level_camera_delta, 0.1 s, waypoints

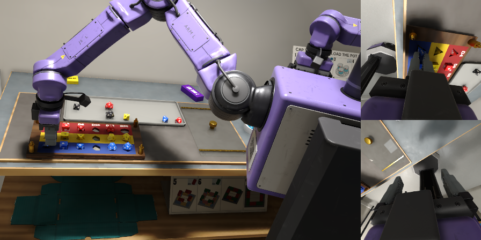R 448 405 963, 0 100 0, 99 0 -15, 94. L -254 615 832, -2 99 13, -20 -14 97, 12. Base. Camera 1519, 10 50 86, 98 -19 0

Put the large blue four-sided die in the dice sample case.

R500500500 L500510500500501500499 B500500500
